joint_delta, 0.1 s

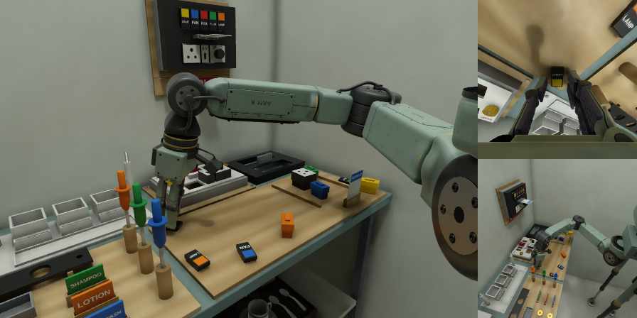R joints 40 94 -81 112 -89 86 -152, 697 164 47, 15 15 -98, -70 71 0, 36. Torso joints 614. Base. Camera 174 327 343, 80 -50 -32, -54 -84 -1

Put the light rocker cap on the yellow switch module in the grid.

R502493488504488492507500
